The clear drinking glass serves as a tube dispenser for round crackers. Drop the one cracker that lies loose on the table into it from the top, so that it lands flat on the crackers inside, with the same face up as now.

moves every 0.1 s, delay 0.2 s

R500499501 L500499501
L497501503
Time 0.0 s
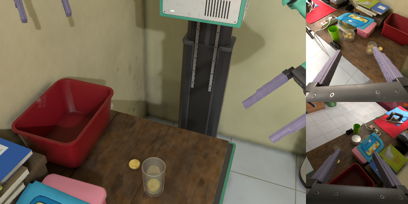C539 R445563399533563429411496455080e495503456 L551598356420556477465487593080e630593428

L493505507500499499496
L484512513500499497500
L475519519500498496492
L469524524500497495500
L465527527501497494496
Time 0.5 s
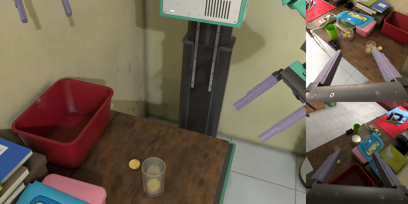C539 R445563399533563429411496455080e495503456 L545603360423559476462488592072e630594430

L464528528501498494500e492507497
L464528528501498494496e487512496
R500500501 L464529528501497494500
L464528528500497494497
L464528528500497494500
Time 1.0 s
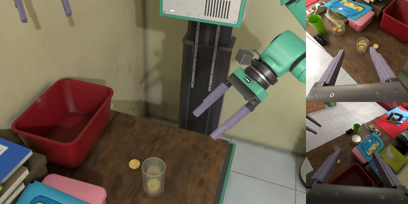C539 R445563399533563429411496455080e495503456 L525619375431568473456491590064e625598429

L464529528501497494495
L464530526501497494500
L465532524501497494500
L468536521501497494500e463519508
L470540517501497494500e465516510
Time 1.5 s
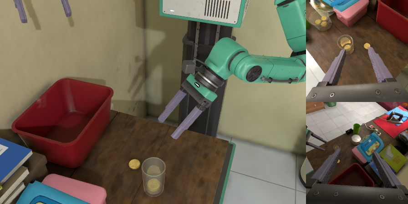C539 R445563399533563429411496455080e495503456 L505636389441575470450496587056e608609428

L475542512500498494500e470511509
L480542505500498495497e475507506
L487535501e483503500
L494524499500499498497e492499494
L499513498e496498493
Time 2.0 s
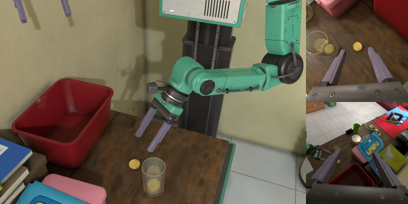C539 R445563399533563429411496455080e495503456 L493656394449580469447500585056e594614432

hold
hold
hold
hold
hold
hold
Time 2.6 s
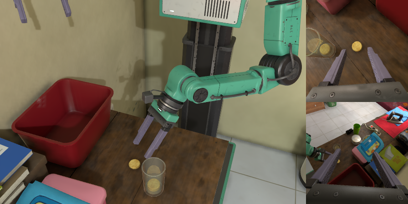C539 R445563399533563429411496455080e495503456 L492661393451581468446500584053e592614430

hold
L501499501
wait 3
L499502500
L497505498500500500497
L494510496
L491515494
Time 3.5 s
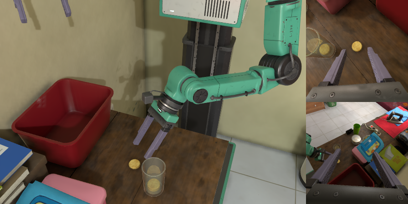C539 R445563399533563429411496455080e495503456 L491662393451581468446500584053e592614430

L490517494501500500497
L491516494
L493512496
L496507498
L499503499
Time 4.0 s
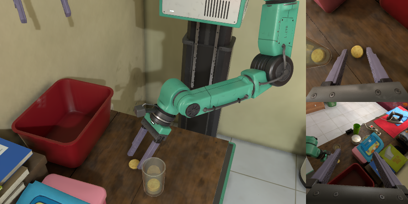C539 R445563399533563429411496455080e495503456 L486670390451582469446500584047e586614429

hold
hold
L501499501500500500497
L501499501500500500496
hold
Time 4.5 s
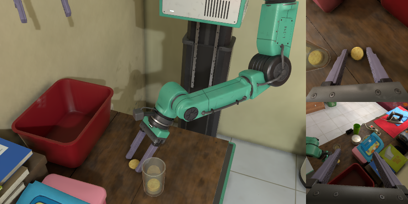C539 R445563399533563429411496455080e495503456 L485672389451582469446499584045e584614429

L501499501500500500497
hold
L500499500500500500497
hold
L500499501499500501497
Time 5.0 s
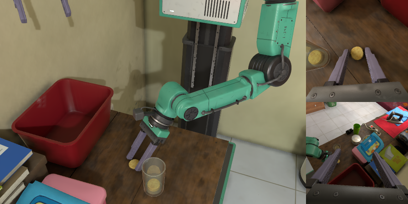C539 R445563399533563429411496455080e495503456 L485672389451582469446499584037e584614429

L501499501
L501499501500500500497
hold
hold
L501499500500500500496
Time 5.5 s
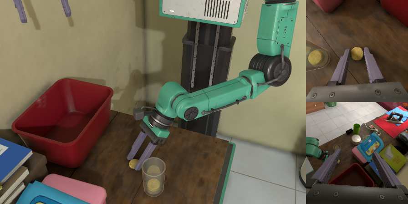C539 R445563399533563429411496455080e495503456 L485671389451581469446500584034e584614429

L501499500500500500509
hold
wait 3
L501495501
L501489500500499500500
L502480499
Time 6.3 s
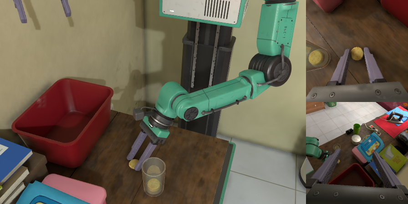C539 R445563399533563429411496455080e495503456 L485671389451581469446500584034e584614429

L503471498500498500500e503496491
L504461495500497500500e505490480
L505455493500496500500e505484472
L511457486500494500500e506485475
L517463478500492500500
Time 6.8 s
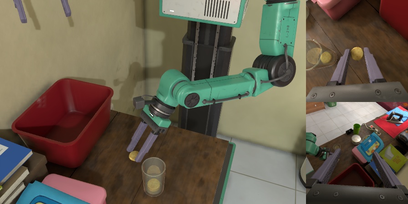C539 R445563399533563429411496455080e495503456 L486659388452581467444500583034e586612425

L521477471500492500500
L523491468500492500500
L520501473500493500500
L515505480500495500500
L510507487
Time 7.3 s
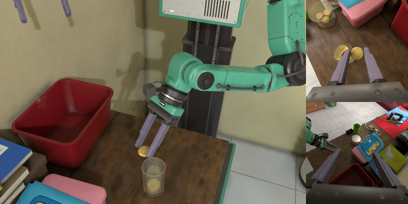C539 R445563399533563429411496455080e495503456 L496644374457581461432499573034e592606416

L505507494
L502504498
hold
hold
hold
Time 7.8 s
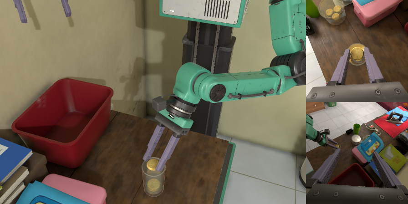C539 R445563399533563429411496455080e495503456 L500647369458581459430499571034e594606416

L501499501500500500516
hold
hold
hold
L501497501
L501492502
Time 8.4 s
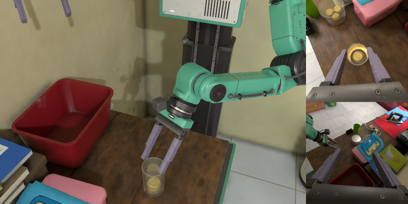C539 R445563399533563429411496455080e495503456 L500647369458581460430499571050e594606416

L502483503500500500510
L505472505
L509464509499500501510
L513459513498500502500
L515460515498500502507
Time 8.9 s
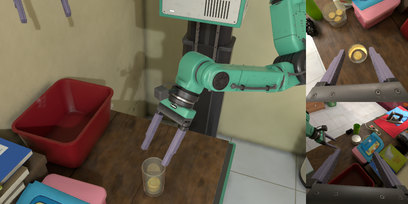C539 R445563399533563429411496455080e495503456 L501638370458581459430499571070e595604414

L515465515498500501500e509496499
L512473512499500501503
L508482508499500501500
L504490505
hold
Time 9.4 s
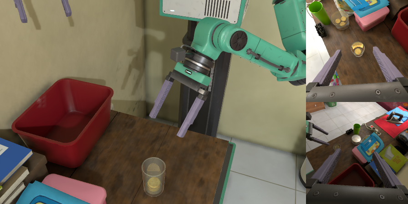C539 R445563399533563429411496455080e495503456 L509619377455578456430500571080e601601413

L501499501
hold
hold
hold
hold
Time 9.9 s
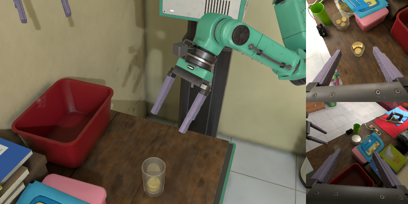C539 R445563399533563429411496455080e495503456 L509618378455578456430500571080e601601413

hold
hold
hold
hold
hold
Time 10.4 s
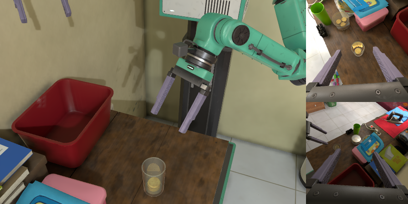C539 R445563399533563429411496455080e495503456 L509618378455578456430500571080e601601413

done
